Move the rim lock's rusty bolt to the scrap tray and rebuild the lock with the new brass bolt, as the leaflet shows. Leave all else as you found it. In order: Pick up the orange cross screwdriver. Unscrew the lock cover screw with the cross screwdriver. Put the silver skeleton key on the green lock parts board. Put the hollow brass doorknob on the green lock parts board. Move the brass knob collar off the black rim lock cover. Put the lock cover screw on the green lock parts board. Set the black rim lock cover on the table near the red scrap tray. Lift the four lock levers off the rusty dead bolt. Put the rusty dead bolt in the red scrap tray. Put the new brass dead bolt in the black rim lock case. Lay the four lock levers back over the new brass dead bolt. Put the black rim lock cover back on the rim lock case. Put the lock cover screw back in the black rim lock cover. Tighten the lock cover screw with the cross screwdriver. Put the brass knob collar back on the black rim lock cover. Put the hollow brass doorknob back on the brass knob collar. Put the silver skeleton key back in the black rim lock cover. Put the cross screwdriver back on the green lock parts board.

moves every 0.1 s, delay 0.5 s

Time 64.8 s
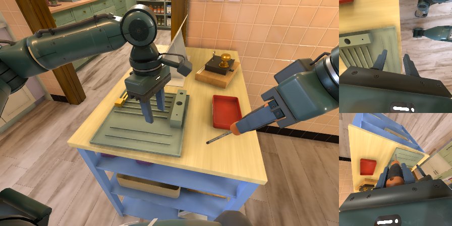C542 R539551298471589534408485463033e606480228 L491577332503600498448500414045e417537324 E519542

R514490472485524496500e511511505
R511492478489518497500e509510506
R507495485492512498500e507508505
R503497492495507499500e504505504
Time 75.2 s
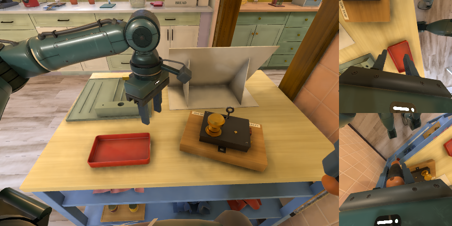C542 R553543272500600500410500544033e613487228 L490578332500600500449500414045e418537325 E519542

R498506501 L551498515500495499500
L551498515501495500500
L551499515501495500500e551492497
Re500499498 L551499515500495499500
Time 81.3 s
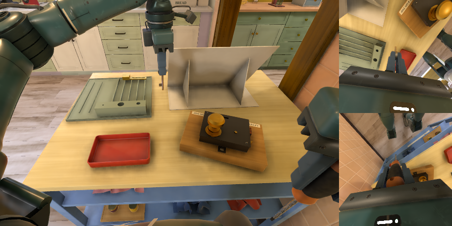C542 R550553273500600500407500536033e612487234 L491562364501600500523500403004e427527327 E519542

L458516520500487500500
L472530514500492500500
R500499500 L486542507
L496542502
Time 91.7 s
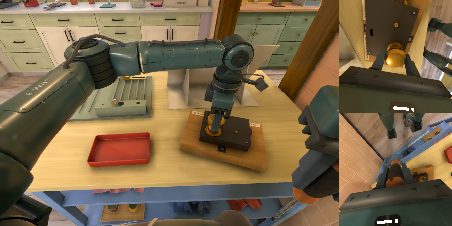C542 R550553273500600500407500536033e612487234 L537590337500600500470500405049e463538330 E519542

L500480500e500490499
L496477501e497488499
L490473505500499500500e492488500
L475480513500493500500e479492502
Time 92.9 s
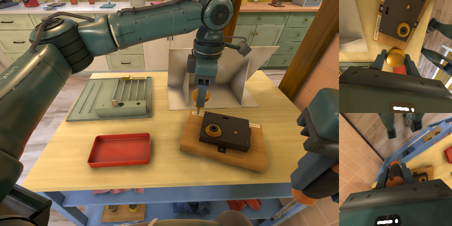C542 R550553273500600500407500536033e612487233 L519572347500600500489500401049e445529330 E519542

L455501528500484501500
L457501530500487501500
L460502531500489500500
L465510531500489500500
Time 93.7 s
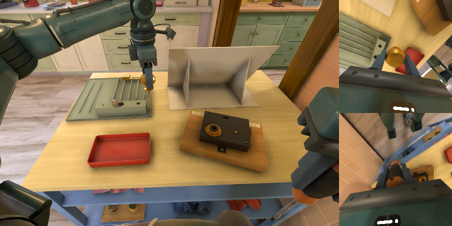C542 R550553273500600500407500536033e612487233 L480573371500600500532500405049e421531325 E519542

L500516500e499503500
L500508500
hold
hold
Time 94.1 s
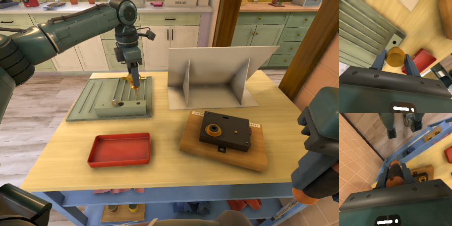C542 R550553273500600500407500536033e612487233 L470583380500600499542499409049e420536325 E519542

hold
hold
hold
hold
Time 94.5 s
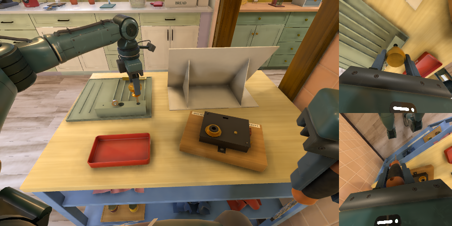C542 R550553273500600500407500536033e612487234 L470589381500600500543500410049e420538325 E519542

L500500500
L500503500
L501505500
L501505500
L500505500
L500505500
L500505500
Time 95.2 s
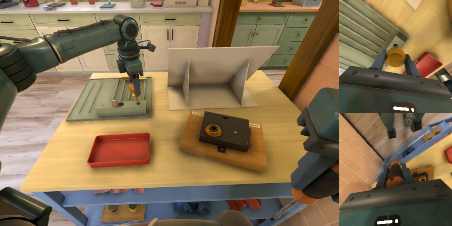C542 R550553273500600500407500536033e612487234 L470590381500600500543500410049e420538325 E519542

L500505500
L500505500
L500505500
L500505500
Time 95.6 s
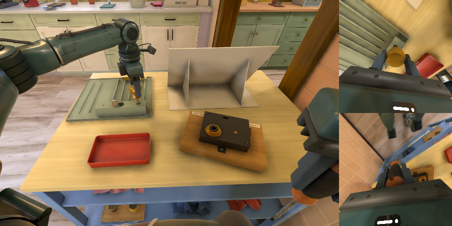C542 R550553273500600500407500536033e612487234 L470592381500600500543500410049e420539325 E519542

L500504500
L501504500
L501505500
L500505500
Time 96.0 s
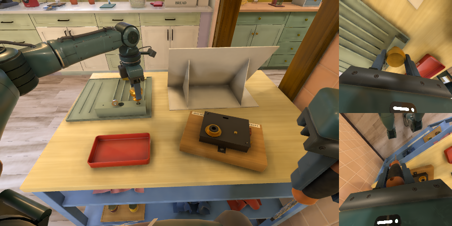C542 R550553273500600500407500536033e612487234 L470595381500600500543500410049e420540325 E519542

L500505500
L500505500
L500505500
L500504500
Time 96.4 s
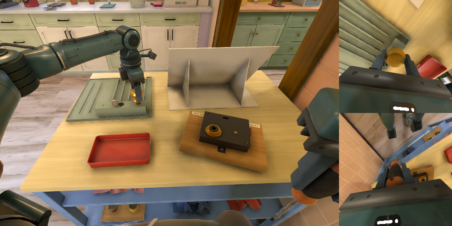C542 R550553273500600500407500536033e612487234 L470597381500600500543500410049e420541325 E519542

L500504500
L500504500
hold
hold
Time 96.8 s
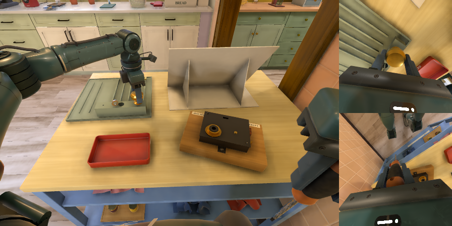C542 R550553273500600500407500536033e612487234 L470600381500600500543500410049e420542325 E519542

L500501500500500501519
hold
hold
hold
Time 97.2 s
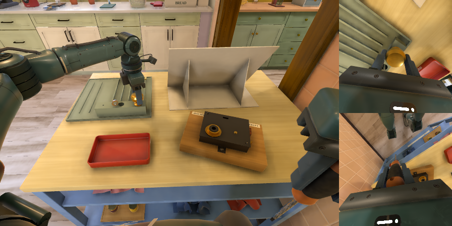C542 R550553273500600500407500536033e612487234 L470601381500600500543500410049e420543325 E519542

hold
hold
L500491500
L500481500
L500473499
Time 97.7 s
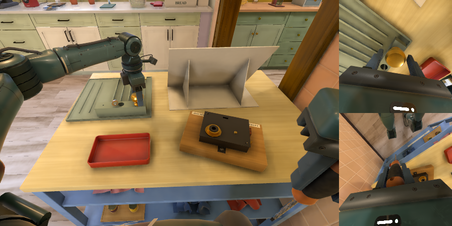C542 R550553273500600500407500536033e612487234 L470601381499600500543500410068e420543325 E519542

L501469497500501500500e500486500
L509469489500504500500e500485500
L519473479500508500486e501487500
L530483471500510500500
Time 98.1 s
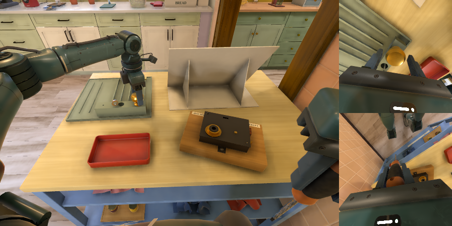C542 R550553273500600500407500536033e612487234 L470597381499600500543500410068e420541325 E519542

L537493467500510500500
L541497468499512500500
L543499470499514500500
L545499472500515500500
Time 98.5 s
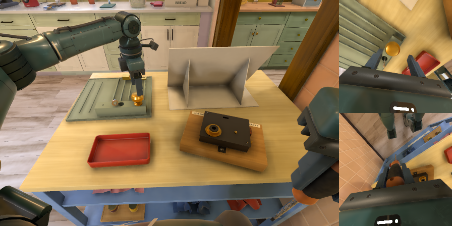C542 R550553273500600500407500536033e612487233 L474584376500600500537501407062e420535325 E519542

L546499473500516500500e530495508
L546499475499516499500
L546499475500515499500
L546500475500514500500
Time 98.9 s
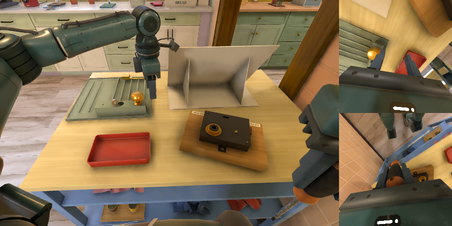C542 R550552273500600500407500536033e612487233 L491581362499600500519500402054e426534327 E519542

L546499475500514500500
L545500476500515500500
L542503477500516500500e538498498
L533511482500511499500e530502498
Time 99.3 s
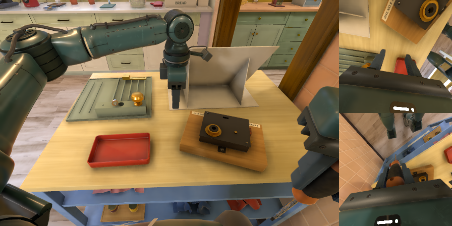C542 R550553273500600500407500536033e612487234 L512582351500600500496500400054e440534330 E519542

L521518489e516506498
Re501502499 L510519495e509509499
L503514499
L500507500
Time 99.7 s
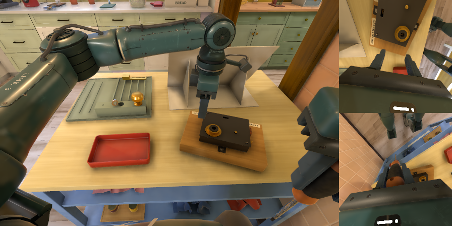C542 R550553273500600500407500536033e612487234 L531582340499600500473500404054e458533330 E519542

L499504500
hold
hold
hold
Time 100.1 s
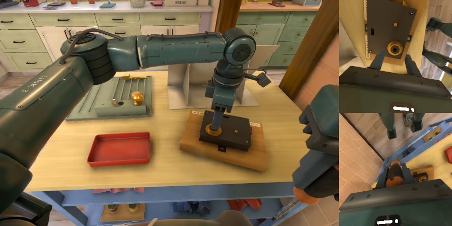C542 R550553273500600500407500536033e612487233 L537589337500600500470500405054e462536330 E519542

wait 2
L500505500
L500510501
L500513501499500501500
L500513501
L501511500
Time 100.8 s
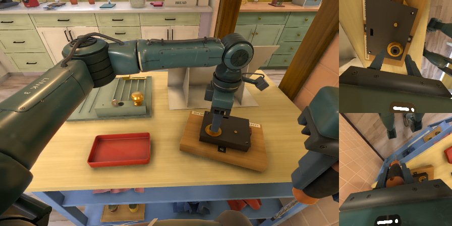C542 R550553273500600500407500536033e612487234 L537590337500600500470500405054e462537330 E519542

L500509500
L500505500
hold
hold
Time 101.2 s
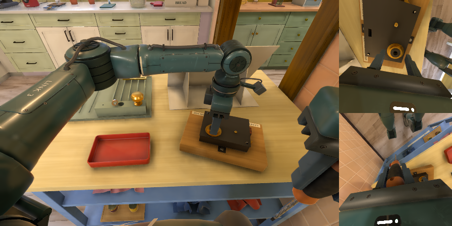C542 R550553273500600500407500536033e612487234 L537595337499600499470499405054e463539330 E519542

L500500500500500500460
L500500500500500500460
L500500500500500500460
L500500500500500500460
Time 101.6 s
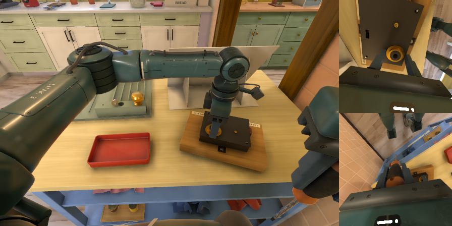C542 R550553273500600500407500536033e612487234 L537597337499600499470499405054e463541330 E519542

L500500500500500500490
L500500500500500500490
L500500500500500500490
hold
hold
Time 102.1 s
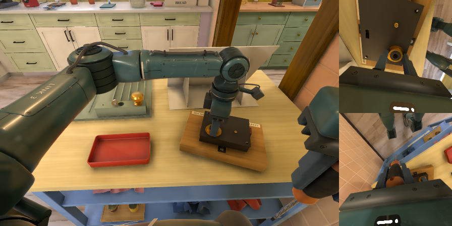C542 R550553273500600500407500536033e612487234 L537597337499600499470499405038e463541330 E519542

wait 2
L500493500
L499486500
L496481500
L490481500
L474488500e474493503
Re500500500 L460497500e459496503
L461506500
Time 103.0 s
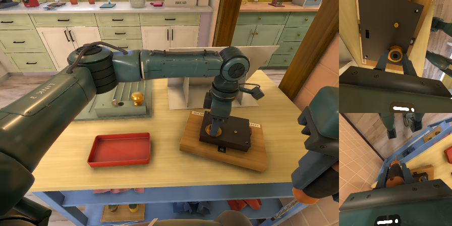C542 R550553273500600500407500536033e612487233 L537595337499600499470499405037e463539330 E519542

L471512500
L485514500500500500500
L495516500
L500517499
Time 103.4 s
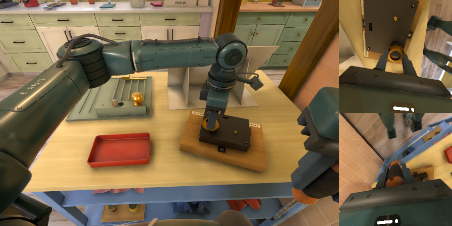C542 R550554273500600500407500536033e612488234 L529590337500600500470500405037e452538331 E519542

L501519500
L500518500
L500515500
L500508500
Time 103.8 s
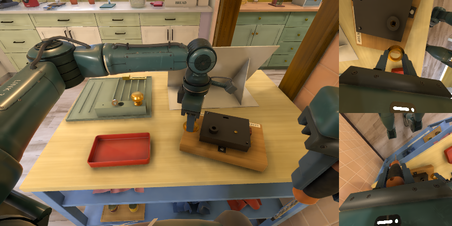C542 R550553273500600500407500536033e612487234 L518594337500600500470500405037e444540331 E519542

hold
hold
hold
L500500501
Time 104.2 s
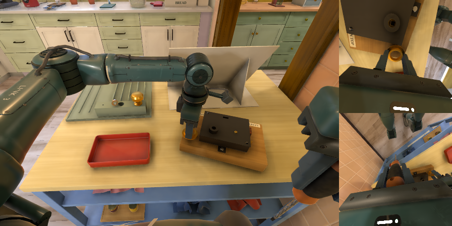C542 R550553273500600500407500536033e612487233 L518602337500600500470499405037e444544331 E519542

L501502501
L501504500
L500505500500500501500
L500505500
L501505500
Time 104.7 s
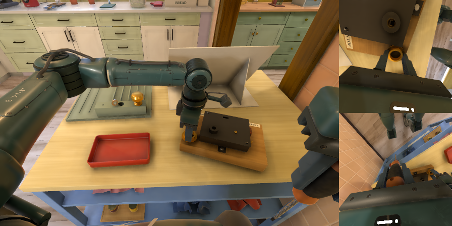C542 R550553273500600500407500536033e612487234 L518603337500600500470500405037e444544331 E519542

L500500500
hold
hold
hold
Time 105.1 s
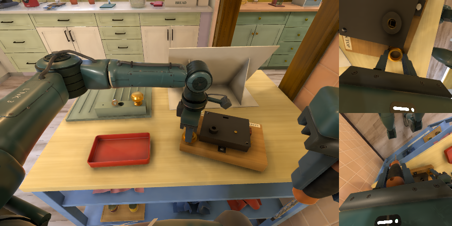C542 R550553273500600500407500536033e612487234 L519605337499600500470499405037e445545331 E519542

hold
hold
L500500500500500500517
hold
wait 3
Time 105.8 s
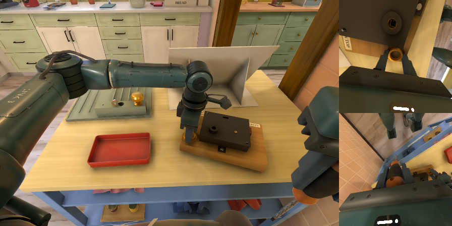C542 R550553273500600500407500536033e612487234 L519605337499600500470499405037e445545331 E519542

hold
L500492500
L500482500
L500473500
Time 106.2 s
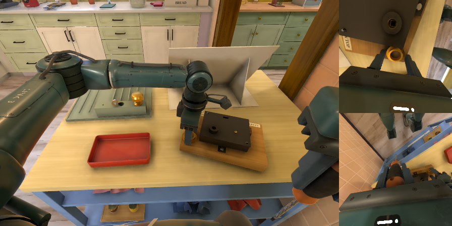C542 R550553273500600500407500536033e612487234 L519605337499600500470499405054e445545331 E519542

L499469499
L496472496500506500500
L492479492500513500500
L490486490500522500500
L490491490500530500500
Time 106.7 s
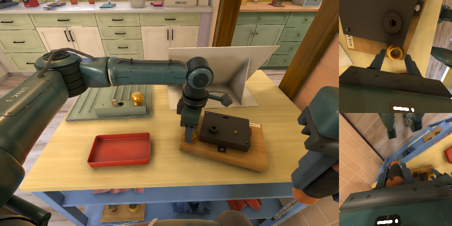C542 R550553273500600500407500536033e612487234 L519600337499600500470499405054e444542331 E519542

L489493489500533501500e488494498
Re500500500 L487494488500533501500
L487493487500534500500
L487493487500533500500
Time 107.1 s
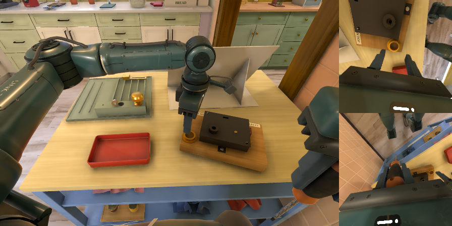C542 R550553273500600500407500536033e612487234 L516589335499600500457500410054e441538331 E519542

L486495486500534501500
R500500502500501500500 L487494486500534501500
R501499509500508500500 L487493486500533500500
R502498519500516500500 L486493486499534500500
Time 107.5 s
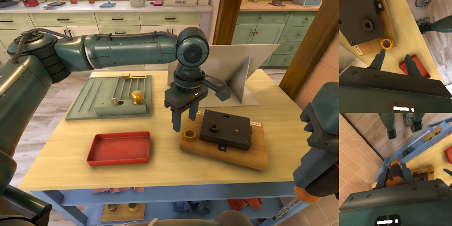C542 R550552273500600500407500536033e612487233 L511585330499600500419500441054e436535330 E519542

R502498530500524499500 L486494487499534501500
R503498539500531499500 L486494487500534501500
R503498542501534500500 L487493487500532500500
R503497543501535500500e480491517 L488493488500531500500
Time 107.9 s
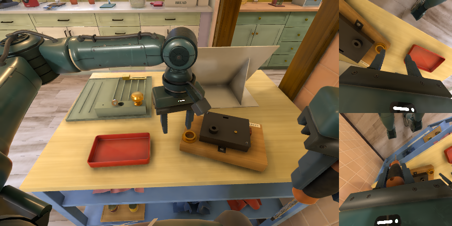C542 R550553274500600500408500538033e611487234 L505583324500600501401500489054e430535329 E519542

R503497543501536499500e477491518 L490495490500525501500
R504497543501536499500e477493520 L493497493500517501500
R504497543501535500500e477496521 L496499496500509500500
R504497543501535500500 L499500499
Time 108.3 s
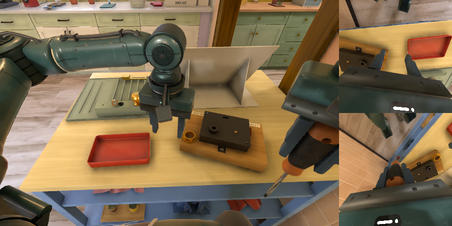C542 R551552288500600499430501571033e606484241 L499580318500600500408500539054e425535327 E519542

R503497542501535500500
R503497541501535500500e483509526
R502499534500535500500e486510524
R502502528500534499500e484507519
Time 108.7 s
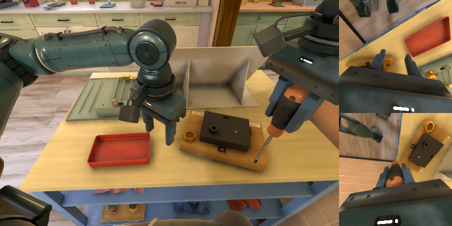C542 R553551307500600500477500597033e596482250 L495578314500600500426499567054e422535326 E519542

R502509523501522499500
R501516520501508500500
R502518512
R501515504
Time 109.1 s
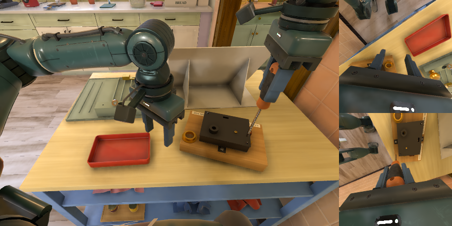C542 R554550325500600500529500596033e588484260 L495578314500600500426500567054e422535326 E519542

R500508499
hold
hold
hold
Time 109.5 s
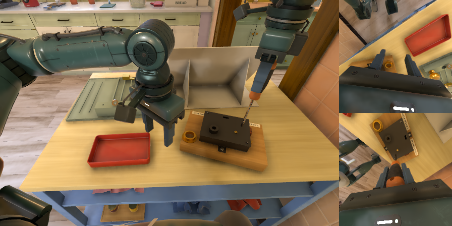C542 R555555334500600500554500584033e584488267 L495578314500600500426500567054e422535326 E519542

hold
hold
hold
R500500501
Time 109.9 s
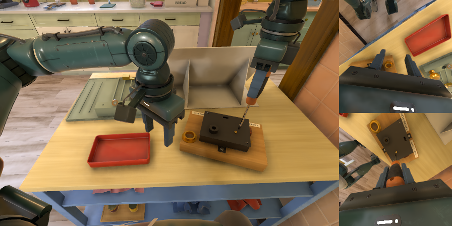C542 R555558335500600500553500585033e584489267 L495578314500600500426500567054e422535326 E519542

R500502503
R500503503
R500504503
R500504502
R499505501
R499505500
R499505501
R499505501
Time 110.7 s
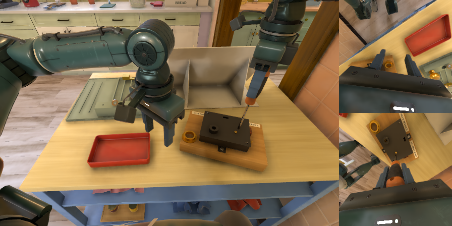C542 R555559336500600500553500585033e584490268 L495578314500600500426500567054e422535326 E519542

R499505501
R499505501
R499505501
R500500500500500500500
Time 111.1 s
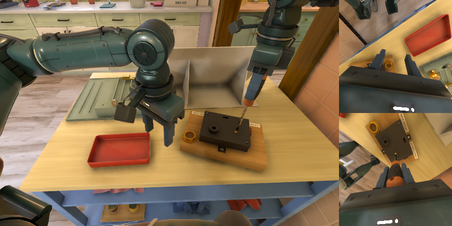C542 R555561336500600500553500585033e584490269 L495578314500600500426500567054e422535326 E519542

hold
hold
hold
hold
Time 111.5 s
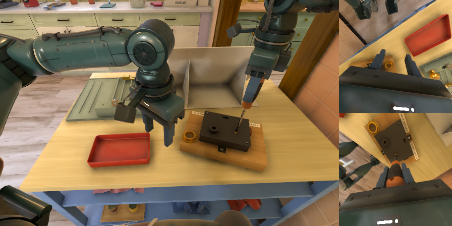C542 R554563337500600500553500585033e583491270 L495578314500600500426500567054e422535326 E519542

hold
hold
R500502500
R500505500500496500500
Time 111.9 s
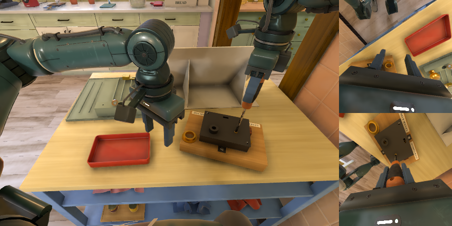C542 R554563336500600500553500585033e584491270 L495578314500600500426500567054e422535326 E519542

R500505499500478501500
R500505499500458501500
R500505499499449501500
R500505499499447501500
R500505499500447501500
R501505499500447501500
R501505499499446501500e509511503
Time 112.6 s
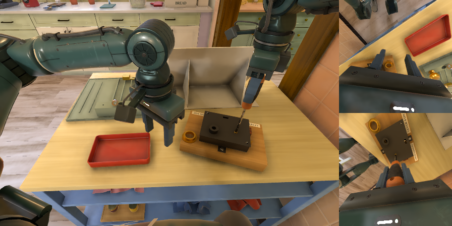C542 R555563336500600500534499594033e586493270 L495578314500600500426500567054e423535326 E519542

R501505499499446501500e508510502
R500505499500445501500
R500505499500446501500
R501505500499447501500
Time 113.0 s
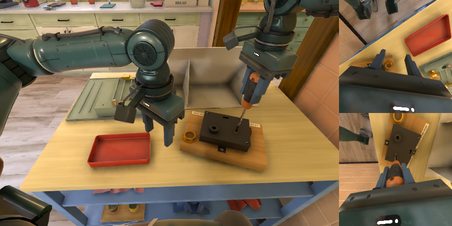C542 R555563336501600500458500591033e591498272 L495578314500600500426500567054e422535326 E519542

R501505500499446501500
R501505500499446501500
R500505500499446501500e505510503
R500504501499447501500e503509503
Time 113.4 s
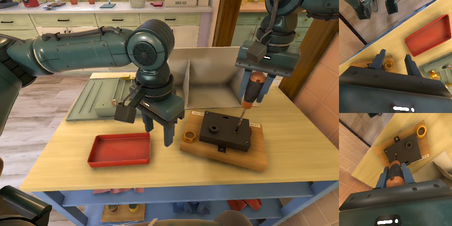C542 R555563336501600501405500533033e594502272 L495578314500600500426500567054e422535326 E519542

R500504501499447501500e504510502
R500504501499446501500e504511503
R500504500500447501500e504510503
R499504500500447501500e504510502
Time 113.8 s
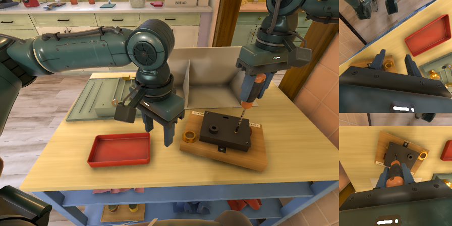C542 R556563336501600501411501455033e596506274 L495578314500600500426500567054e422535326 E519542

R499504501499447501500e503510502
R499504501499446501500e502510503
R499504501499447501500e502510503
R499504501499446501500e502509503
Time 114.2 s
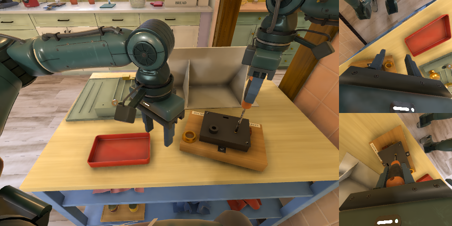C542 R556563336501600500469500405033e597510275 L495578314500600500426500567054e422535326 E519542

R499504500499450501500e502508502
R499504500500468501500
R499504500
hold
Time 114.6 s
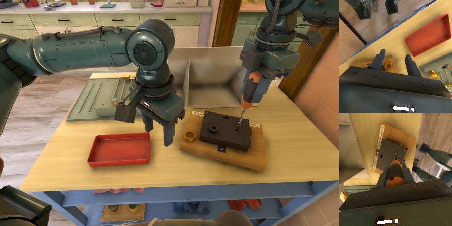C542 R556563337501600501546500411033e598513276 L495578314500600500426500567054e422535326 E519542

R499504500499499501500
hold
hold
R500500500500502501500
